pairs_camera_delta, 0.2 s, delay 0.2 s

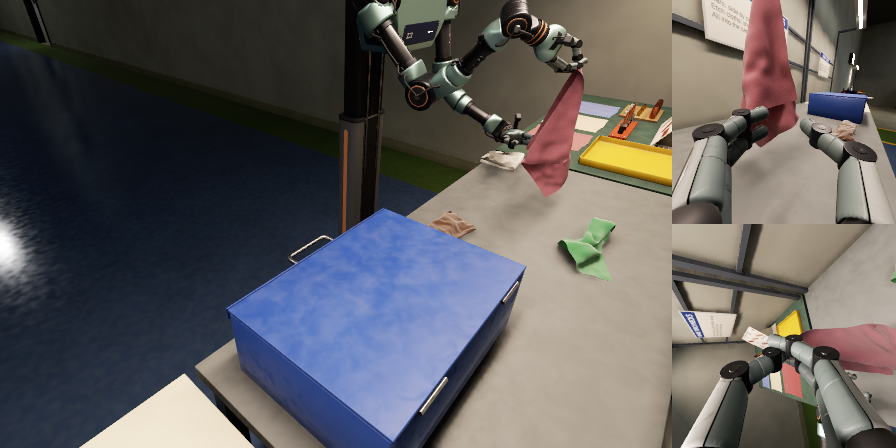R 652 -430 1059, 88 35 34, -43 88 21, 0, tips 0 2 142, 12 -9 141, -12 3 148. L 638 -276 1341, -11 38 -92, -99 -6 9, 35, tips 0 27 146, 12 -25 147, -12 -25 147. Base. Camera 1458, 0 -84 -54

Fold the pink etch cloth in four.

R: position x=+14 y=+3 z=-6 rotation rx=-0.5 ry=+3.4 rz=+2.2 thumb thumb_x=+0 thumb_y=+23 thumb_z=-16 index index_x=+0 index_y=-11 index_z=-8 middle middle_x=+0 middle_y=-27 middle_z=-17 | L: position x=+1 y=+5 z=-4 rotation rx=+0.0 ry=-3.0 rz=-1.8 grip=+1 thumb thumb_x=+0 thumb_y=+1 thumb_z=+0 index index_x=+0 index_y=+0 index_z=+0 middle middle_x=+0 middle_y=+0 middle_z=+0 | base forward=+0 left=+0 turn_left=+0.0
